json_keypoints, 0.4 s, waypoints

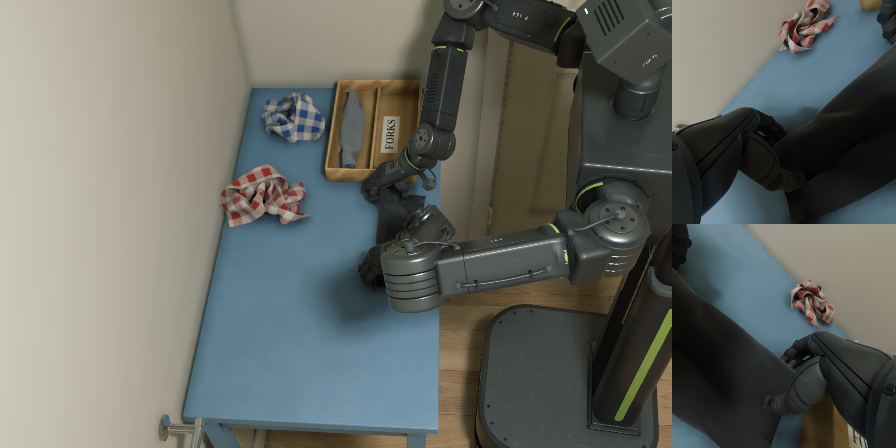R 477 -106 792, 0 1 -100, 99 12 0, 46, tips 12 9 104, 17 68 105, 3 68 105, -11 68 103, -23 70 92. L 455 89 792, 0 0 -100, -99 -11 0, 47, tips 12 -9 104, 17 -68 105, 3 -69 105, -11 -68 102, -24 -70 92. Base. Camera 271 971 2154, 18 -58 -79, -98 -20 -8
{"right": {"points": [477.4, -106.2, 911.7, 444.6, -109.4, 791.7, 510.3, -101.7, 791.8], "thumb": [12.3, 9.1, 104.0], "index": [17.5, 67.6, 105.1], "middle": [3.1, 68.2, 104.7], "ring": [-10.9, 68.1, 102.5], "little": [-23.4, 70.0, 92.1]}, "left": {"points": [455.0, 88.9, 911.8, 421.8, 85.0, 791.8, 488.4, 92.7, 791.8], "thumb": [12.4, -8.7, 104.1], "index": [17.4, -68.2, 105.1], "middle": [3.0, -68.5, 104.8], "ring": [-10.9, -67.9, 102.0], "little": [-23.6, -70.0, 92.2]}, "base": [0.0, 0.0, 0.000]}

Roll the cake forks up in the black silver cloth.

{"right": {"points": [478.1, -106.3, 909.8, 462.4, -107.6, 789.9, 493.1, -104.0, 789.8], "thumb": [14.3, 35.5, 99.6], "index": [17.5, 53.3, 103.1], "middle": [3.2, 60.4, 103.8], "ring": [-10.9, 60.4, 102.6], "little": [-23.5, 61.7, 92.2]}, "left": {"points": [455.4, 89.0, 910.3, 439.2, 87.1, 790.3, 471.4, 90.8, 790.2], "thumb": [14.2, -35.2, 99.8], "index": [17.4, -55.2, 103.7], "middle": [3.4, -60.3, 103.8], "ring": [-10.9, -60.8, 102.1], "little": [-23.1, -63.0, 92.2]}, "base": [0.1, 0.0, 0.000]}
